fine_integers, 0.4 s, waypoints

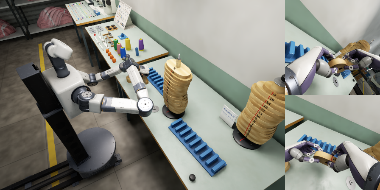R 562 -157 188, 17 25 -95, 94 -34 8, 8, tips 16 31 124, 17 62 125, 7 45 63, -10 42 57, -22 42 51. L 583 -109 159, -34 -94 1, -94 34 -8, 19, tips 15 -28 124, 24 -62 126, 6 -62 125, -10 -43 56, -22 -42 50. Base. Camera -110 -998 998, 44 58 -69, 76 -65 -6
56152,-15670,18761,-24528,-17342,-4317,758,1552,3100,12382,1710,6208,12543,674,4508,6271,-973,4206,5660,-2196,4202,5137,58344,-10850,15935,8926,-13924,10140,1914,1466,-2764,12449,2350,-6162,12597,635,-6194,12537,-1005,-4265,5587,-2190,-4184,5043,0,0,0

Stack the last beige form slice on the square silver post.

56141,-15651,18765,-24510,-17353,-4315,0,1706,5036,11721,1933,4101,11741,675,4514,6250,-1027,4262,5606,-2135,4122,5184,58315,-10905,15987,8921,-13924,10141,4773,1448,-1413,12448,2328,-7623,12591,636,-7680,12528,-1003,-3997,6059,-2144,-4020,5505,6,-2,-2
